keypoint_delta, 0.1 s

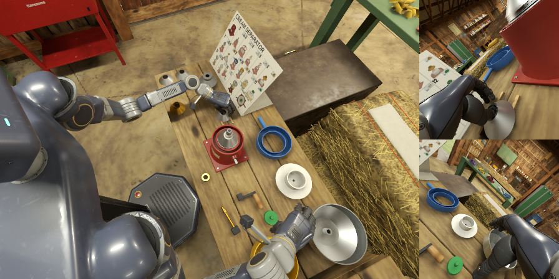R 237 648 7, 20 97 15, 77 -25 59, 96, tips 15 -12 123, 21 106 124, 4 106 125, -13 107 122, -28 104 102. L 79 829 505, 36 93 -11, -88 37 28, 13, tips 15 -33 124, 24 -61 126, 6 -61 125, -10 -40 63, -22 -40 57. Base. Camera 864, -1 92 40, 100 1 0

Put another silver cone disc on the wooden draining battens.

R500500500 L493489503496502502504498499t500500501i500500500m500501500r500499502l501500502 B500500500
